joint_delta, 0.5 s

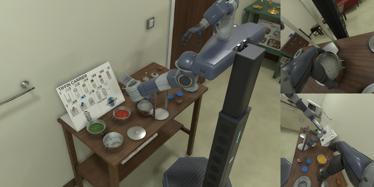R joints 66 50 -31 100 98 -115 -32, 376 -288 369, -4 31 -95, 50 83 25, 96, tips 15 -12 123, 21 106 124, 4 106 125, -13 107 122, -28 104 102. L joints 22 59 -95 46 106 -89 -124, 427 120 39, -9 -2 -100, 81 57 -9, 96, tips 16 15 121, 21 -111 120, 4 -110 124, -13 -107 121, -28 -103 103. Torso joints 664. Base. Camera -496 1176 1255, 53 -58 -62, -74 -68 0

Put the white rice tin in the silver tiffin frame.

R501500500501501500501500t500500500i500500500r500500500 L563502508581497526596499t497480503i499512504m500513502r501506502 B500500500
